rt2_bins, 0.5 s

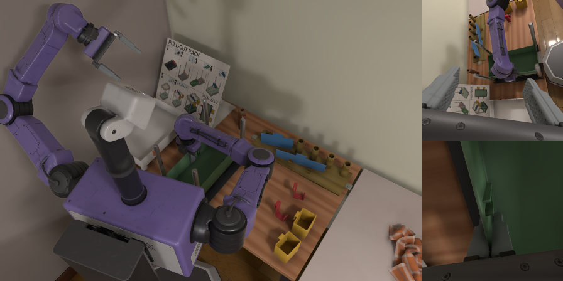R 459 52 41, -1 -1 -100, -30 -95 1, 7. L 403 188 548, 12 -70 -71, -73 42 -54, 94. Base. Camera -278 -378 1186, 58 26 -77, 35 -94 -5

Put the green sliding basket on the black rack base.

0 128 127 127 130 129 128 173 128 128 128 128 128 128 0 128 128 128
